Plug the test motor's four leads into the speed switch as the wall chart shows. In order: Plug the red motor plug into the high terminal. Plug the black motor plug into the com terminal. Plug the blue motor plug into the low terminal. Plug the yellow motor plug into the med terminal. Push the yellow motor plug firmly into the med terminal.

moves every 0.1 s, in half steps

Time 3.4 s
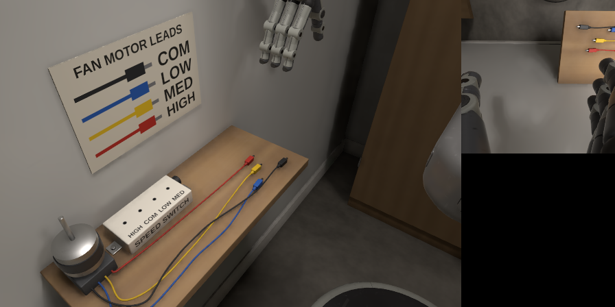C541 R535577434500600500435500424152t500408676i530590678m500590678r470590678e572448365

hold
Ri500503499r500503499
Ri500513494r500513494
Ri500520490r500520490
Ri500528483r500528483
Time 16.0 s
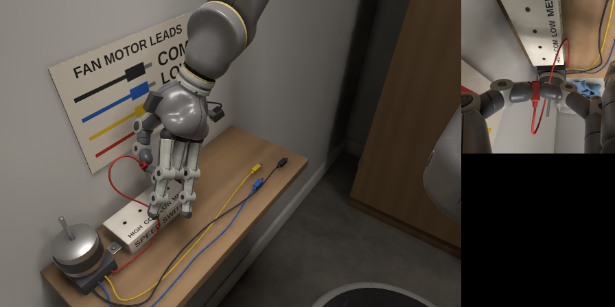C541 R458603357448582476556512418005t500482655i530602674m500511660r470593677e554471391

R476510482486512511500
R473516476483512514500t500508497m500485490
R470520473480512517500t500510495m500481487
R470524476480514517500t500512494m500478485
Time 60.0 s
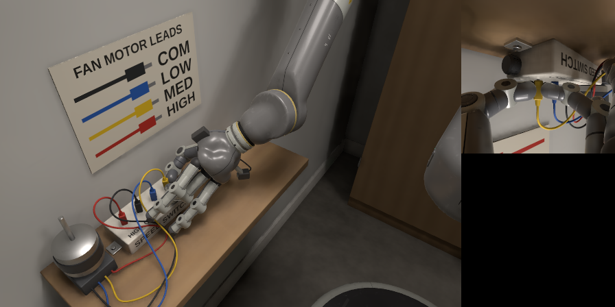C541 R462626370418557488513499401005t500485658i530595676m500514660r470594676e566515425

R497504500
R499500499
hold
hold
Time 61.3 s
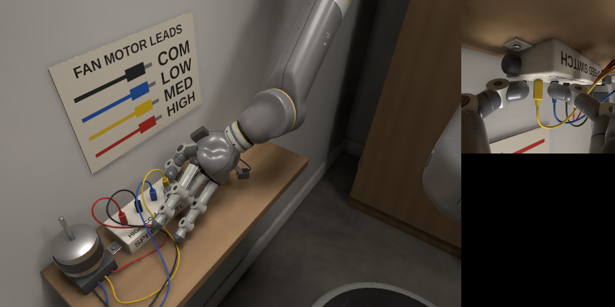C541 R462626370419557488513499401022t500477658i530620661m500522661r470624657e566514425

Ri500505496
hold
hold
R496492499i500502498
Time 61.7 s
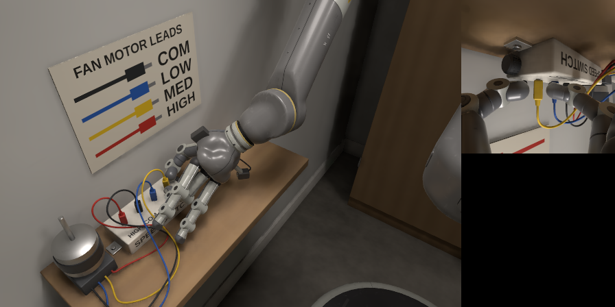C541 R462626370419557488513499401020t500477658i530623659m500520660r470624657e566514425

R493482499
R493478496503498500500
R493480496e497482494
R496488499
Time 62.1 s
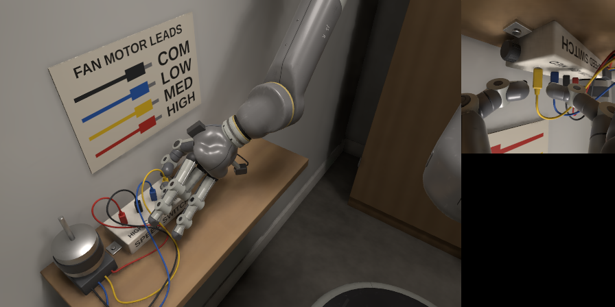C541 R460622370419557488514500401020t500477658i530623659m500520660r470624657e565510423

hold
hold
hold
Rt500504500i500502498m500496500
Rt500505500m500495500
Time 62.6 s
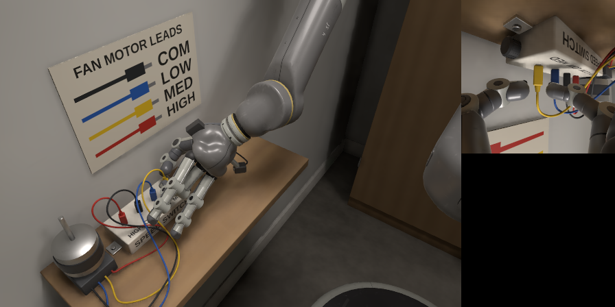C541 R460621370419557488514500401019t500477658i530623659m500520660r470624657e566509423

Rt500505500m500495500
Rt500504500m500495500
Rt500503500m500495500
Rt500504500m500495500
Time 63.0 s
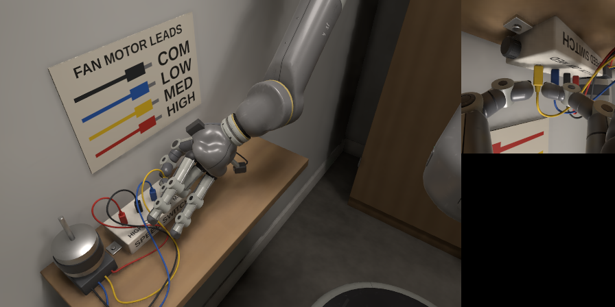C541 R460621370419557488514500401008t500482658i530622660m500514660r470624657e566510423

Rt500504500m500499500
R500500500t500500499m500498499
Rt500507495i500501499m500486492r500497503
Rt500514490i500497502m500475482r500495504
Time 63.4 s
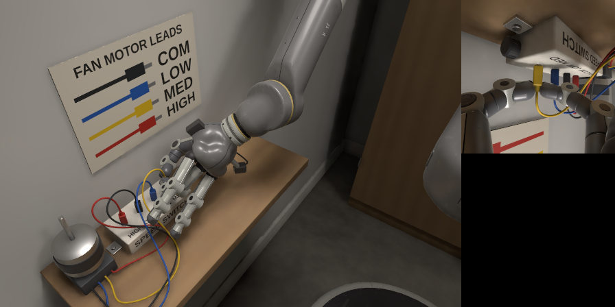C541 R460621370419557488514500401004t500484658i530621660m500512660r470623658e566509423

Rt500520486i500494505m500468475r500493506
Rt500517488i500492506m500472479r500492506
Rt500515491i500491506m500475484r500492506
Rt500512493i500492506m500480488r500492506
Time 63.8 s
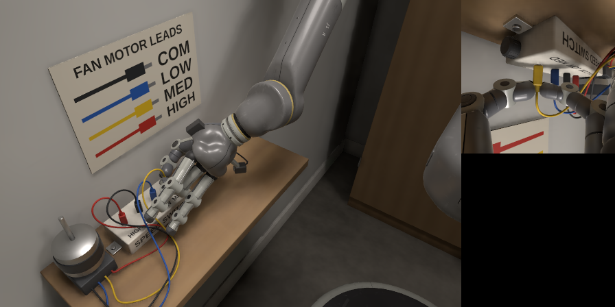C541 R460621370419557488514500401004t500484658i530606671m500512660r470614665e566509423

Rt500510494i500497502m500483490r500492505
Ri500502499r500492505
R497506500r500492505
R496512499i500502499r500492505
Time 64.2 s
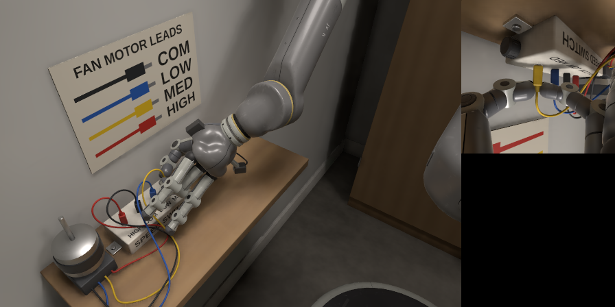C541 R460622370419557488514500401004t500484658i530606672m500512660r470604671e566510423

R497522500t500512493m500480487r500492504
R497528500t500514491m500477484r500492504
R499528499t500516490m500474482r500494503
R496522499t500518489m500471480
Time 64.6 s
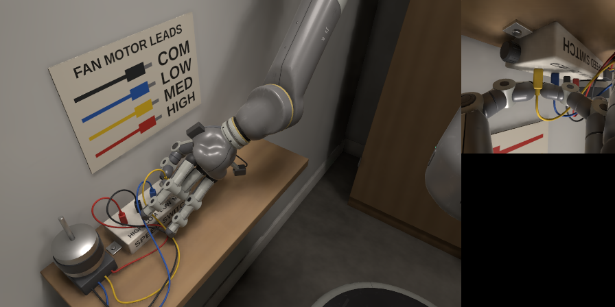C541 R460623370418557489514501401005t500484657i530607671m500512659r470596676e565511424

R497516500t500520488m500468477
R497510500t500521487m500467476
R499504499
R500498500
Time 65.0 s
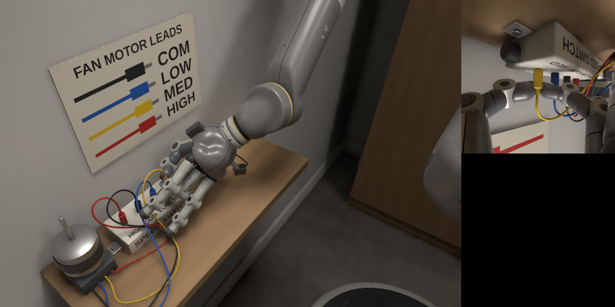C541 R460623370419558488514500401005t500484657i530607671m500512660r470595676e565510423

hold
hold
Rt500519488m500468477
Rt500513491i500504497m500477484r500507496
Rt500501498i500508494m500495495r500519490
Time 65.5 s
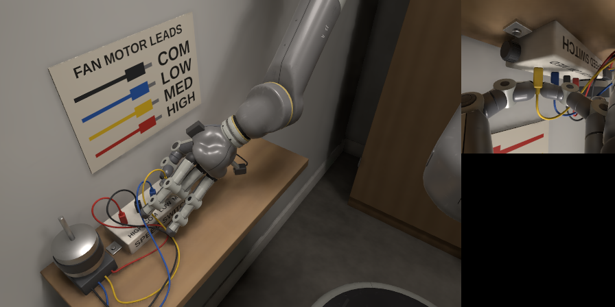C541 R460623370419557488514500401004t500484657i530608670m500512660r470596676e565510423

Rt500493500i500515488m500508499r500522486
Rt500491501i500514489m500511500r500520486
Rt500491502m500511501r500512490
Rt500495501i500504496m500506501r500511490
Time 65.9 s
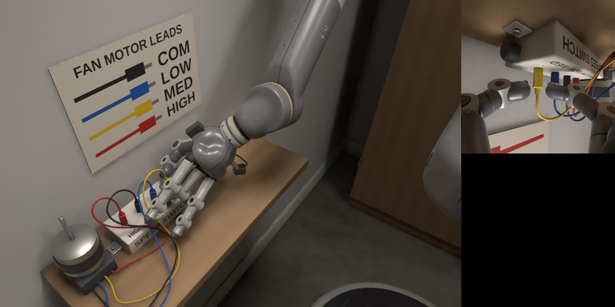C541 R460623370419557488514500401021t500477658i530624658m500521660r470618663e565510423

Rt500499500m500501500r500508493
Rm500499500
R506498500
R513494501r500501499
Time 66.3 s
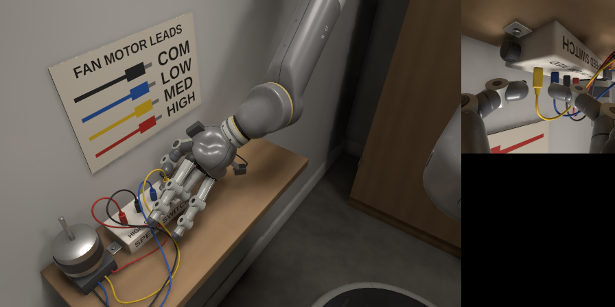C541 R460623370419557488514500401023t500476658i530624657m500522660r470625657e565510423

R524484501e527488507
R535474501
R542460500
R544446498
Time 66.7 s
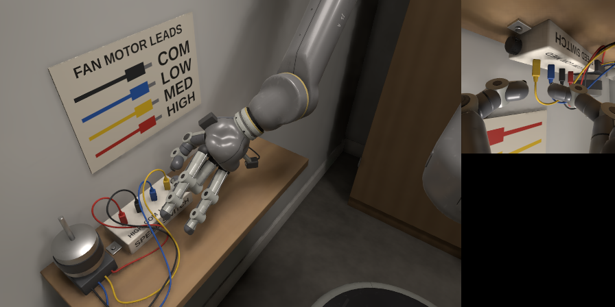C541 R467617370419557488514500401023t500476658i530624657m500522660r470625657e572504424

R542432494
R541426493e551424480
R535432493e549434479
R527446496e541446479
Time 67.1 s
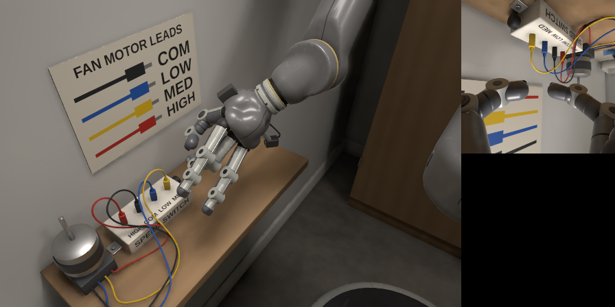C541 R476601369419557489514500401023t500476658i530624657m500522660r470625657e582488419

R517460497e531460483
R511472500e524474490
R506486500
hold
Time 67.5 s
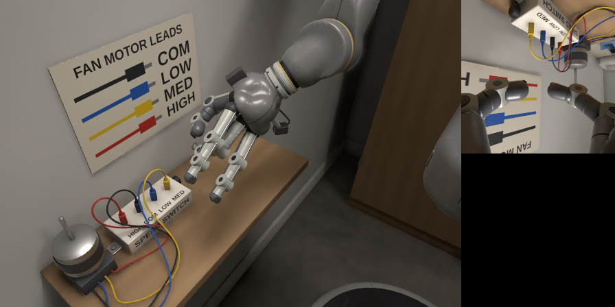C541 R479595368419557488514500401023t500476658i530624657m500522660r470625657e587481416

hold
hold
hold
hold
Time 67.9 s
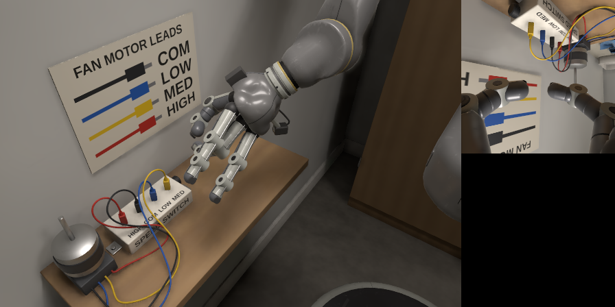C541 R479595368419557488514500401023t500476658i530624657m500522660r470625657e587482417

hold
hold
hold
hold
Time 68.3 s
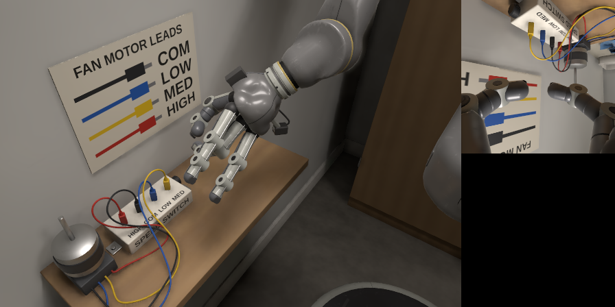C541 R479595368419557488514500401023t500476658i530624657m500522660r470625657e587482417

done
